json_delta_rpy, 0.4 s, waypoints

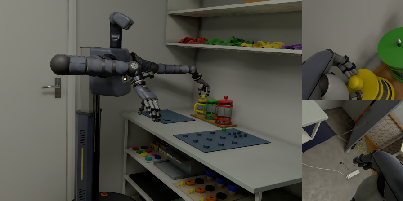R 400 -441 240, 0 0 -100, 87 -50 0, 96, tips 15 -12 123, 21 106 124, 4 106 125, -13 107 122, -28 104 102. L 510 691 171, -1 0 -100, -84 -55 1, 30, tips 15 -24 124, 24 -69 126, 6 -69 125, -10 -41 60, -22 -40 54. Base. Camera 771 -1750 565, -26 95 -19, 96 28 5

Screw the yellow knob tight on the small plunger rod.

{"right": {"position": {"x": 0.1, "y": 0.4, "z": 0.0}}, "left": {"position": {"x": 0.6, "y": 1.1, "z": 0.8}, "rotation": {"roll": -0.1, "pitch": -0.4, "yaw": 46.9}, "thumb": {"thumb_x": 0.1, "thumb_y": -0.4, "thumb_z": 0.0}, "index": {"index_x": 0.0, "index_y": -0.2, "index_z": 0.0}, "middle": {"middle_x": 0.0, "middle_y": 0.3, "middle_z": 0.0}, "ring": {"ring_x": 0.0, "ring_y": 1.5, "ring_z": 6.0}, "little": {"little_x": 0.1, "little_y": -0.1, "little_z": 3.8}}}
